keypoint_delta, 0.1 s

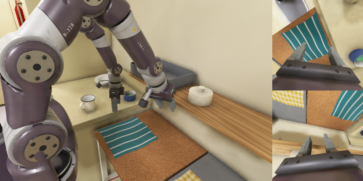R 126 359 565, 38 87 31, -80 14 58, 42. L -112 507 802, -1 100 0, 9 0 100, 76. Base. Camera 1473, 0 46 89, 100 0 0

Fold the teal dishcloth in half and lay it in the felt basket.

R489529516486506506484508485 L502514503511500491488500507 B500500500
